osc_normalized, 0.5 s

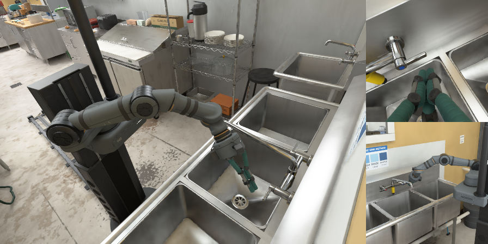R 699 46 974, 65 -30 -70, -9 -94 32, 2. Base. Camera 740 -394 1617, -44 65 -62, 87 49 -11

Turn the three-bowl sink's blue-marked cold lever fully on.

[0.134, -0.045, -0.089, 0.000, 0.000, 0.000, 0.99, 0.000, 0.000, 0.000]
